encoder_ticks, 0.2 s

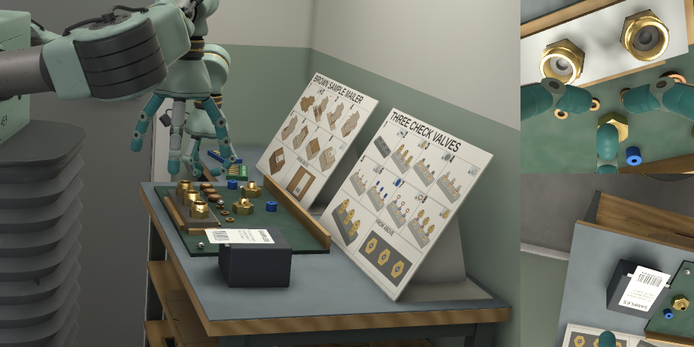R joints 104 35 -80 117 -115 125 131, 403 -135 256, 0 0 -100, 0 100 0, 142, tips 0 -82 147, 71 41 147, -71 41 147. L joints 69 68 -68 114 -136 117 122, 421 372 89, 0 0 -100, -45 89 0, 27, tips 0 22 132, 19 -10 132, -19 -11 132. Torso joints 329. Base. Camera 502 -1451 572, 2 97 -25, 100 0 7
3233,2449,1135,3380,738,3470,3537,142,0,-82,147,71,41,147,-71,41,147,2829,2816,1280,3342,504,3381,3431,27,0,22,132,19,-10,132,-19,-11,132,329,0,0,2048

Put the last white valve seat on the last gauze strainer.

3233,2449,1135,3380,738,3470,3536,142,0,-82,147,71,41,147,-71,41,147,2865,2831,1257,3178,521,3362,3219,28,0,22,132,19,-11,132,-19,-11,132,329,0,0,2048
